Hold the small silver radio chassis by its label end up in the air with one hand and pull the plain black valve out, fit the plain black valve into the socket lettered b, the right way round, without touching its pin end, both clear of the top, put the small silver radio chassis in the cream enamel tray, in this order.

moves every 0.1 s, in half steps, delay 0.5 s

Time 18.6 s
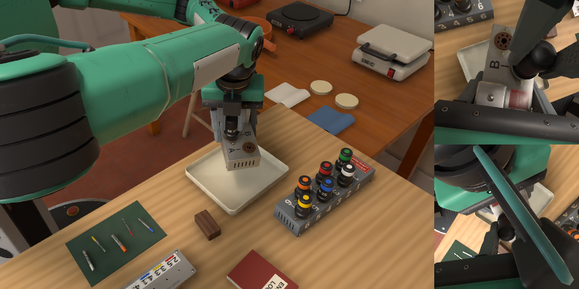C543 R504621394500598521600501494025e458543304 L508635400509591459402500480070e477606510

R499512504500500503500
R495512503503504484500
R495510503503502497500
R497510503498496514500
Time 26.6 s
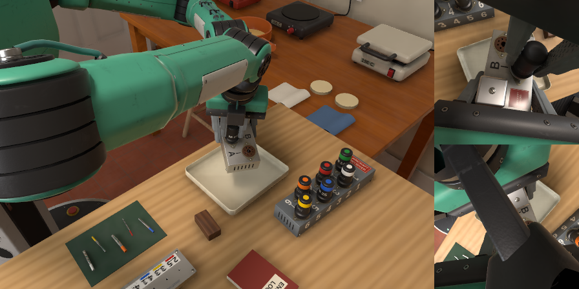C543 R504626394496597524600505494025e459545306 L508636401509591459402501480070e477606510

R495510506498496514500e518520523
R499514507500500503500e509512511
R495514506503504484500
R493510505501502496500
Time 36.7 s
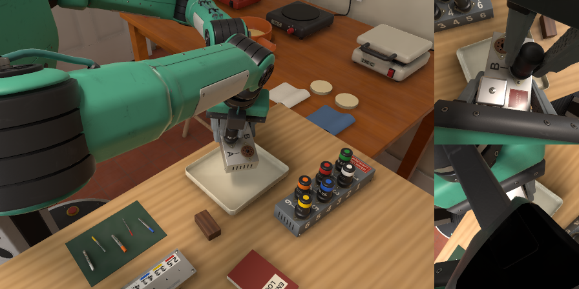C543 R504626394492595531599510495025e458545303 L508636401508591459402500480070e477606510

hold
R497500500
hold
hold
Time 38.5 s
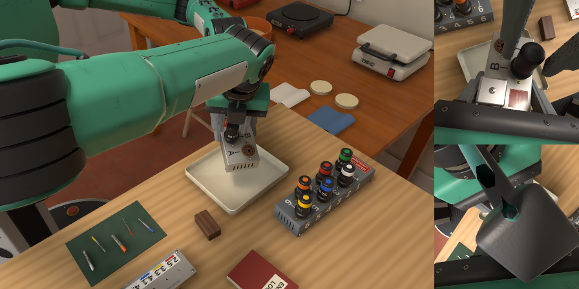C543 R504620392494595530600508495036e456542302 L508634400509590457402500480070e477606510

R501498477
hold
R497498503
hold
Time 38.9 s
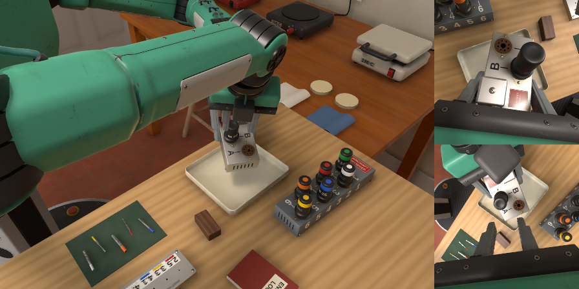C543 R507611380494595531600508495036e450540294 L508634400509590457402500480070e477606510

hold
L492506501494494498500
L489518501488488495500
L490530502482484493500e473528529
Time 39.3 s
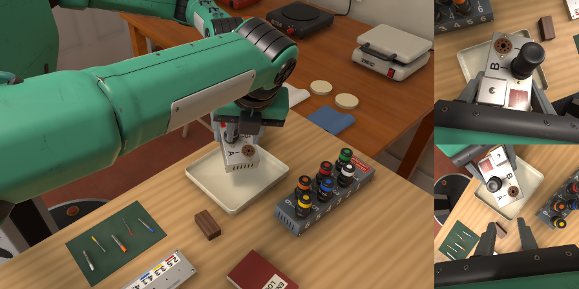C543 R508610373494595531600508495036e448541290 L508634400509590457402500480070e477606510

L494536500478482492500
L497540497477480491500
L498540496477480491500
L500540497478484492500
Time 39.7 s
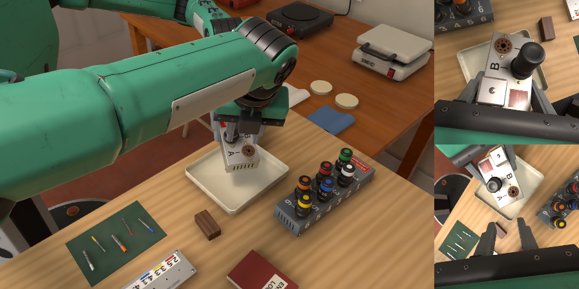C543 R508610373494595531600508495036e448540290 L507635400510589456402500478070e477607511

L498540499483488496500
L498532499490492497500
L500522500
L499516502
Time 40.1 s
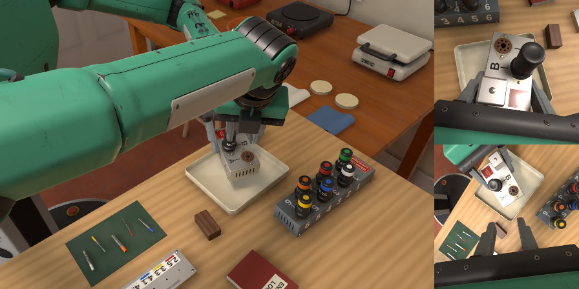C543 R508610373494595531600508495036e448540290 L506644400522581446406502465070e469615518

L497512500
L497506500
hold
hold
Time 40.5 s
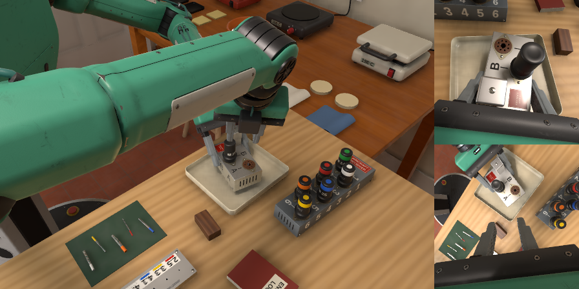C543 R508610373494595531600508495036e448540290 L507652399531573439410500456070e462623521

hold
L497498500502500501516
hold
hold
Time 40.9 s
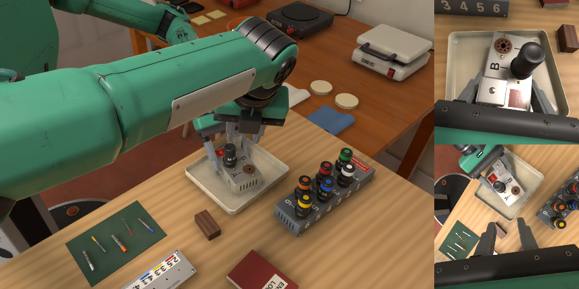C543 R508610373494595531600508495036e448540290 L507656399531572438410500455070e461625521

hold
L499488502
L499468502
L495442506
L489420517
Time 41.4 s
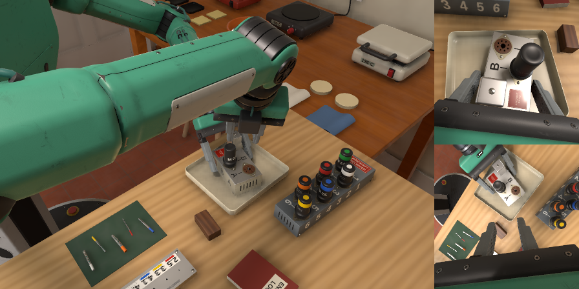C543 R508610373494595531600508495036e448540290 L507656399531573439411500455086e461625521

L487406525
L485404527
L487412525e513452522
R498498499 L488424521
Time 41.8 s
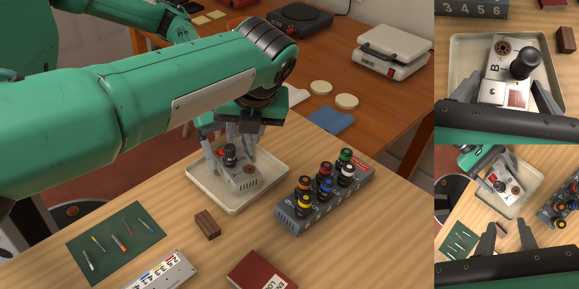C543 R508610373494595531600508495036e448540290 L507653399531573439410500455086e462623521

L490446515
L495474506
hold
hold
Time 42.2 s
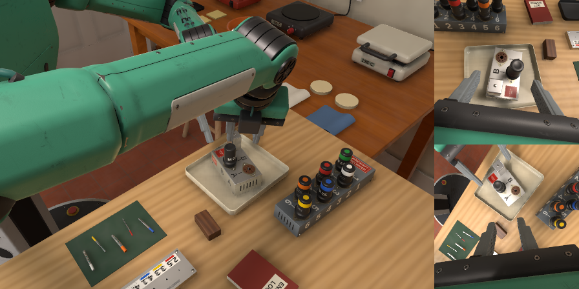C543 R508610373494595531600508495036e448540290 L504633404531573439411500455086e464615525

hold
hold
hold
hold
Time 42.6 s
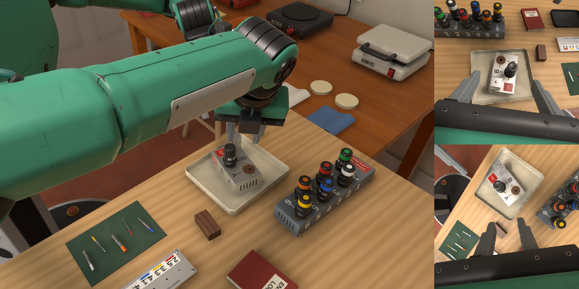C543 R508610373494595531600508495036e448541290 L503622408531573439410500455086e466608528

hold
hold
hold
hold
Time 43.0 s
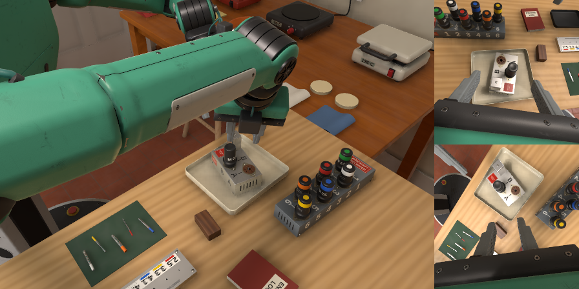C543 R508610373494595531600508495036e448541290 L503622408531573439410500456086e466608528

hold
hold
hold
hold
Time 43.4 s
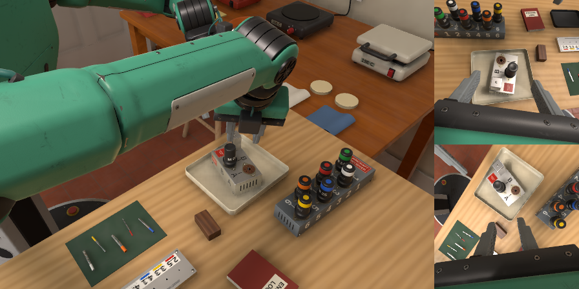C543 R508610373494595531600508495036e448540290 L503622408531573439410500456086e466608528

done
